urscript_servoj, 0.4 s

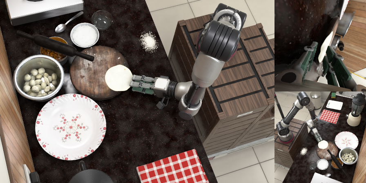R joints -47 39 133 87 -70 81, 668 11 33, 75 -57 -34, 28 -20 94, 26. Camera 1012 691 1661, -19 -36 -91, -95 31 7
servoj([-0.8144, 0.6807, 2.3257, 1.5123, -1.2155, 1.4178])
rq_move(195)

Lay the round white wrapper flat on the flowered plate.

servoj([-0.7542, 0.6819, 2.3189, 1.4542, -1.2072, 1.4124])
